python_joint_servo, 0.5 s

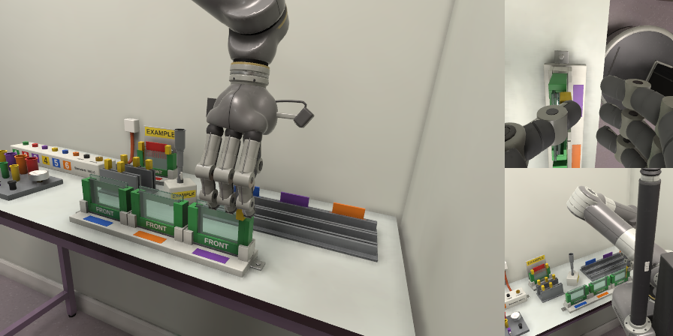R joints -55 55 -75 125 39 73 89, 458 -44 141, -11 -4 -99, -95 -28 12, 18, tips 0 -20 174, 30 20 178, 0 21 178, -30 20 178. Torso joints 820. Camera 120 -325 328, 76 58 -30, 62 -78 7
arm.servo_j([-0.965, 0.961, -1.309, 2.179, 0.672, 1.268, 1.546])
arm.gripper.move(0.018)
arm.move_thumb(0.000, -0.020, 0.174)
arm.move_index(0.030, 0.020, 0.178)
arm.move_middle(0.000, 0.021, 0.178)
arm.move_ring(-0.030, 0.020, 0.178)
torso.move(0.820)

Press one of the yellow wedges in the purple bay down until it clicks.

arm.servo_j([-0.938, 0.993, -1.264, 2.177, 0.724, 1.242, 1.535])
arm.gripper.move(0.024)
arm.move_thumb(0.000, -0.027, 0.177)
torso.move(0.819)
